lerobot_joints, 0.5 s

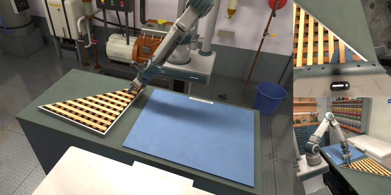R joints -31 43 -45 135 -28 14 -62, 392 -180 45, -7 -58 -82, -99 11 0, 18. Torso joints 513. Base. Camera 1286 243 791, -73 -27 -63, -35 94 0
{"j1.pos": -30.6, "j2.pos": 43.5, "j3.pos": -44.7, "j4.pos": 134.7, "j5.pos": -28.2, "j6.pos": 13.7, "j7.pos": -61.6, "grip.pos": 16, "t1.pos": 513.3, "forward.pos": 0.0, "left.pos": 0.0, "turn_left.pos": 0.0}

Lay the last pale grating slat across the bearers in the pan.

{"j1.pos": -27.7, "j2.pos": 42.4, "j3.pos": -42.4, "j4.pos": 134.7, "j5.pos": -28.0, "j6.pos": 12.9, "j7.pos": -62.8, "grip.pos": 0, "t1.pos": 513.1, "forward.pos": 0.0, "left.pos": 0.0, "turn_left.pos": 0.0}
